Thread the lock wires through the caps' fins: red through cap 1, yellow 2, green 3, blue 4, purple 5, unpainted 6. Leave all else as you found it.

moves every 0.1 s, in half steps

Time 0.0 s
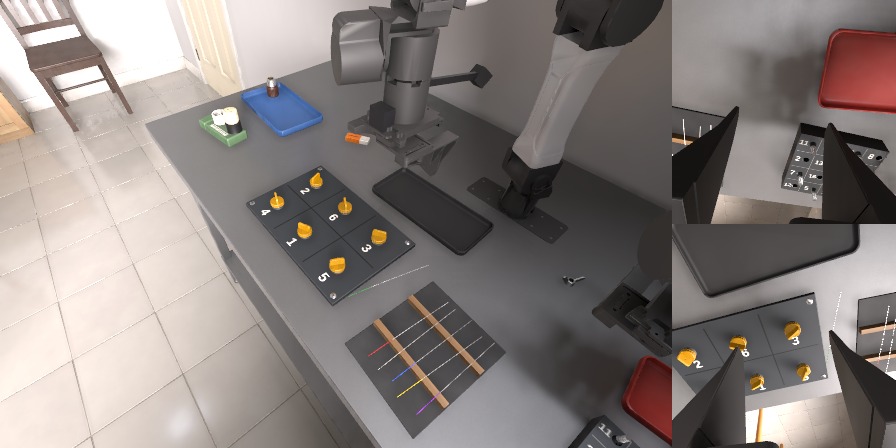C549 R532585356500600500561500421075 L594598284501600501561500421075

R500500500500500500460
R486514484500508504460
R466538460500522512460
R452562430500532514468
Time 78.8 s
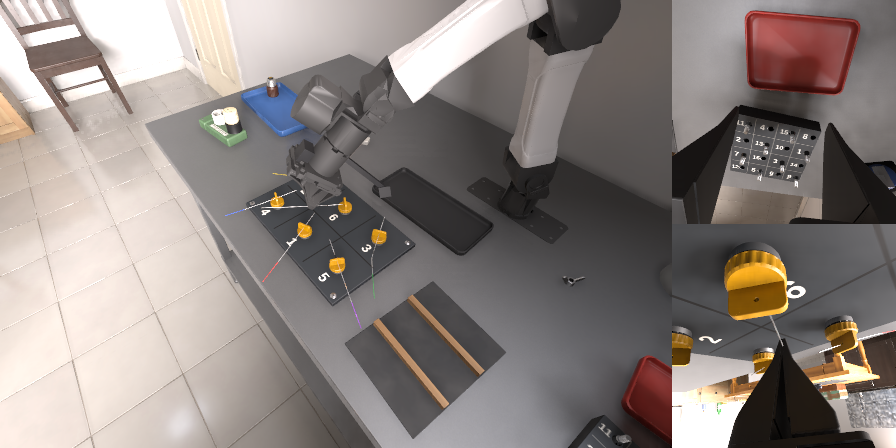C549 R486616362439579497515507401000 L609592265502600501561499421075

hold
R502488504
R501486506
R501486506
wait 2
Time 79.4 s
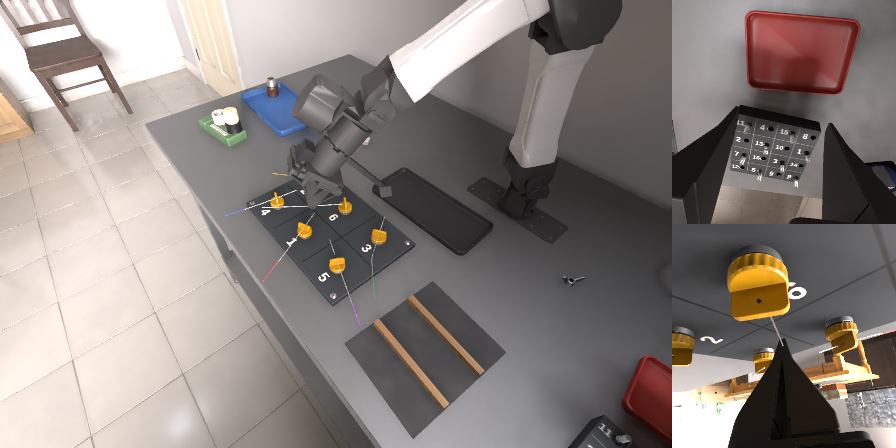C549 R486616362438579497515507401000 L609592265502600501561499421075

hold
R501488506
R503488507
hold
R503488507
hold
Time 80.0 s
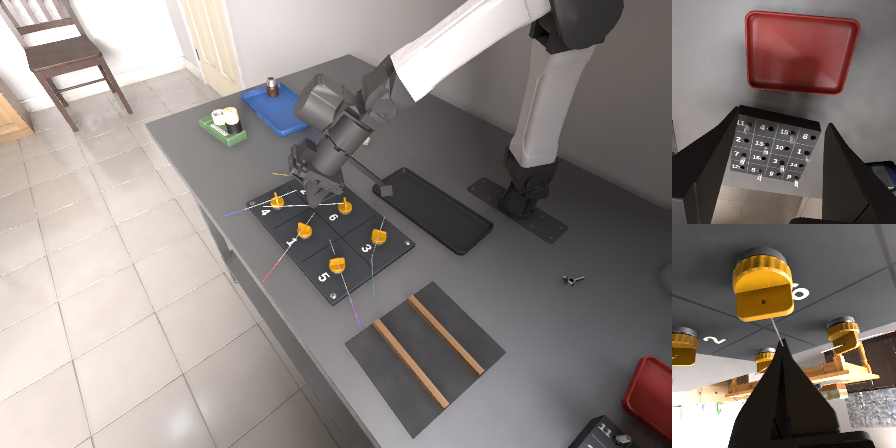C549 R487616363438579497515507401000 L609592265502600501561499421075

hold
R503488507
R506488509
hold
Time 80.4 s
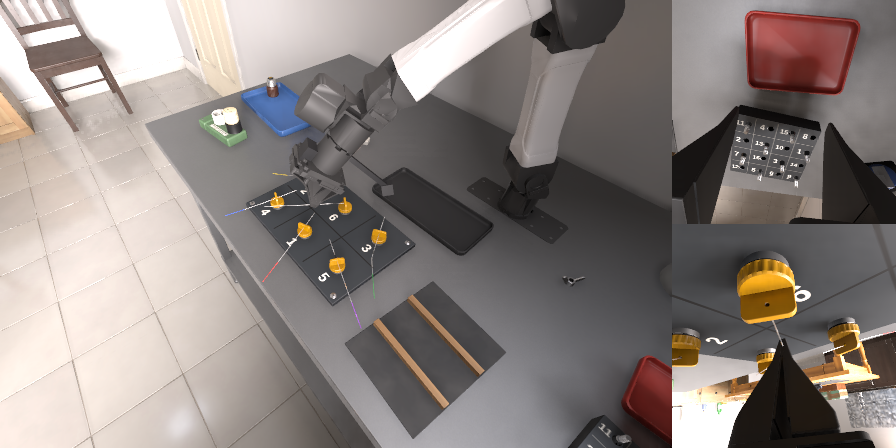C549 R487616363439579497515507401000 L609592265502600501561499421075

R505488508
hold
hold
R505488503
R509488505
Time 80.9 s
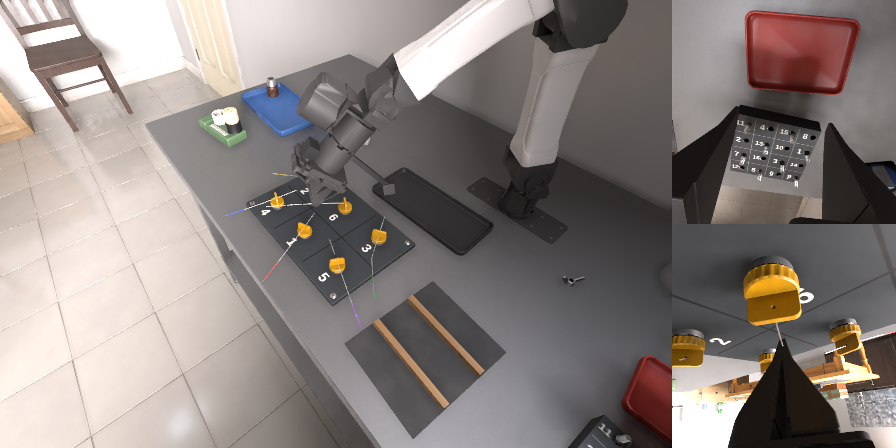C549 R488616363438579497515507401000 L609592265502600501561499421075

hold
R507488504
hold
hold
R507488493497498508500
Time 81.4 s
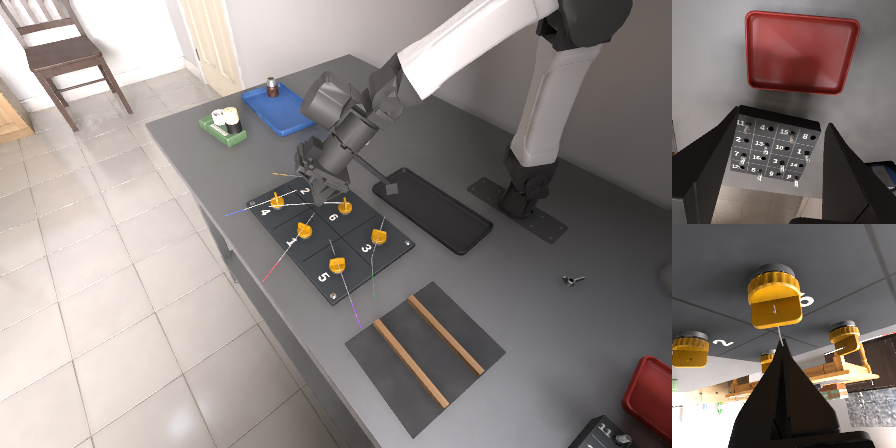C549 R489616364439579496515507401000 L609592265502600501561499421075

R514488485
R525490483496498507500
R531492484
R532492487
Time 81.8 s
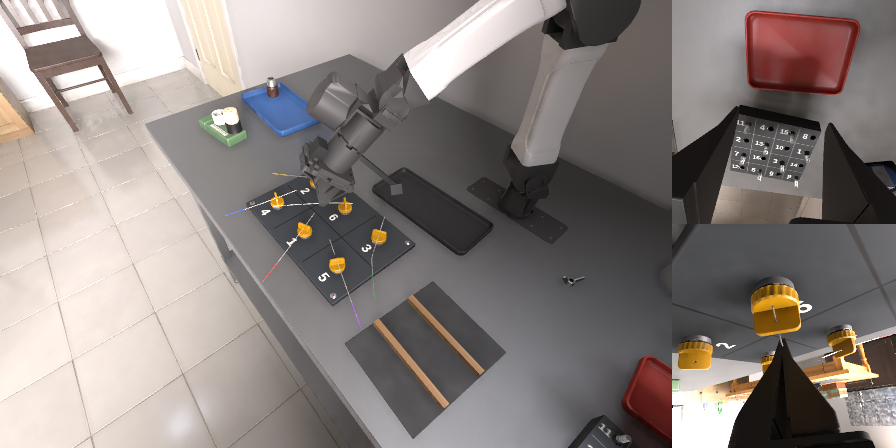C549 R492616363438578496515507401000 L609592265502600501561499421075

R531494488
R526492492
R519492493
hold
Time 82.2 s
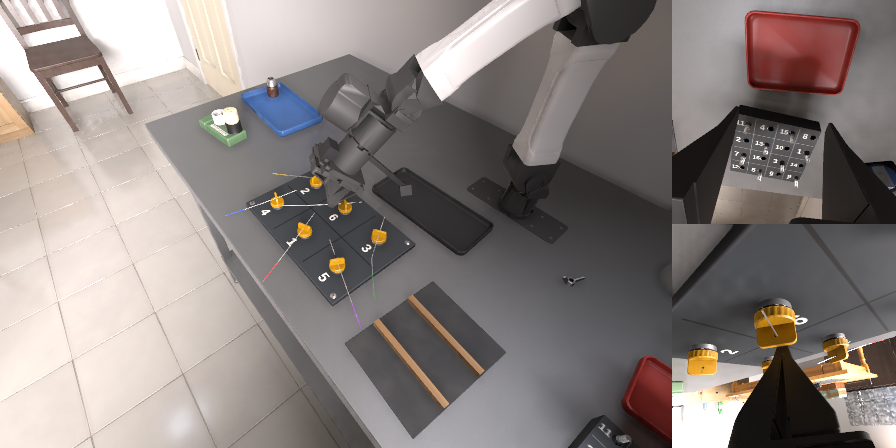C549 R496617363438578496515507401000 L609592265502600501561499421075

R505492491497500505515
hold
hold
hold
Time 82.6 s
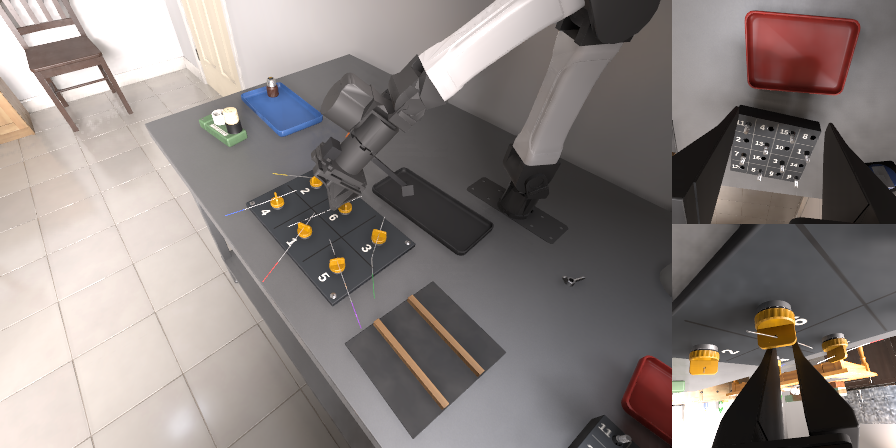C549 R497617363438578496515507401015 L609592265502600501561499421075

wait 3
R524474496500500488500
R543456496501502475540
R559428480503504469540
R564402457505504470540
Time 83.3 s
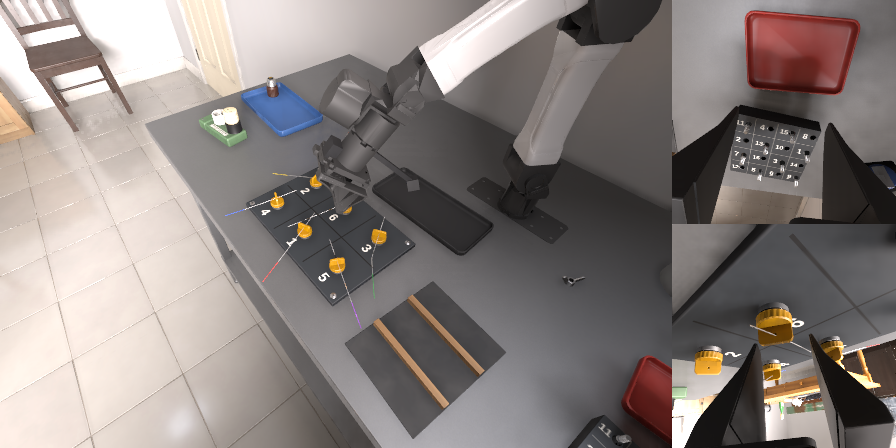C549 R500614362444583496515506401054 L609592265502600501561499421075

R571394427506500475532
R590408400506496475500
R603436383507492469500
R608458374508488468500
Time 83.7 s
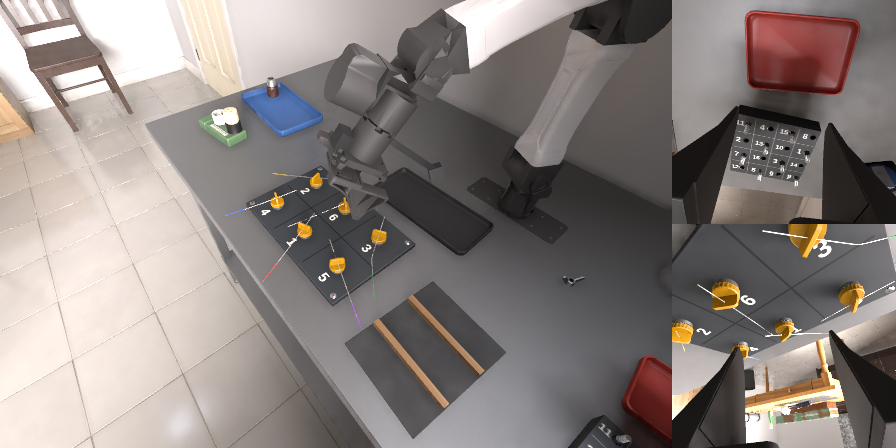C549 R507602348450586494521506402075 L609592265502600501561499421075

R599466371508486472500
R586462369505484480500
R564462377503484488500
R545466394501484494500
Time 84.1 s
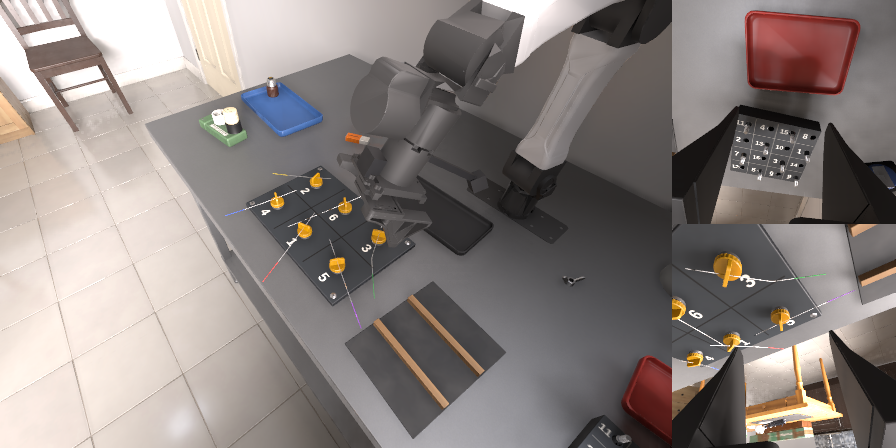C549 R518596329458590490532504406075 L609592265502600501561499421075

R529478426502490497500
hold
hold
hold
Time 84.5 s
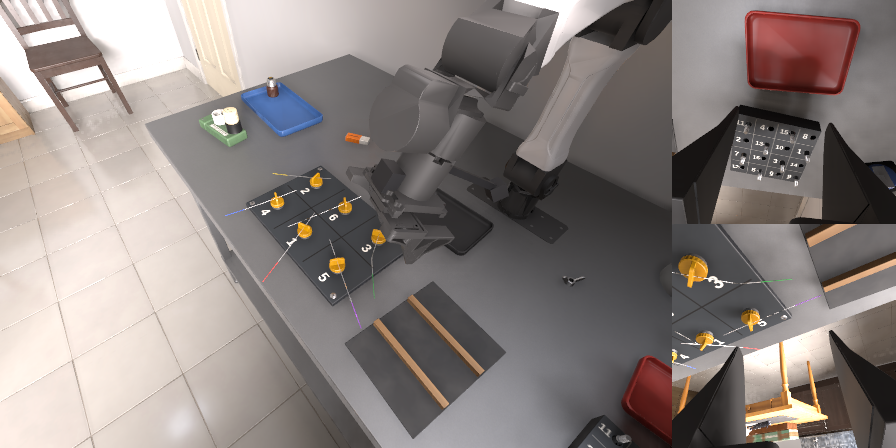C549 R521594321459590487537504407075 L609592265502600501561499421075

R499500502
hold
hold
hold
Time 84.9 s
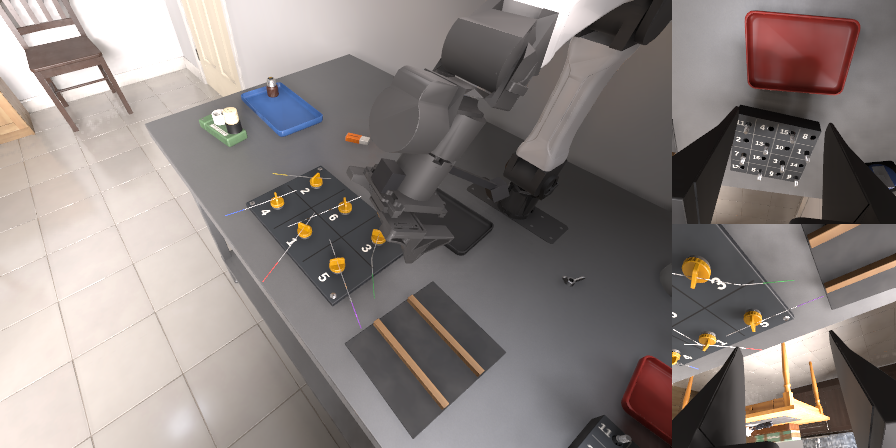C549 R521594322459590488536504407075 L609592265502600501561499421075

R497498498
hold
hold
hold
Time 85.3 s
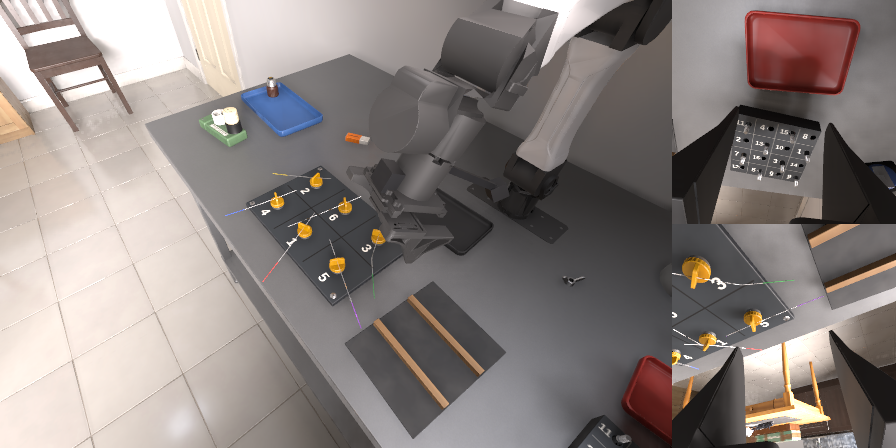C549 R521594322459590488536504407075 L609592265502600501561499421075

done
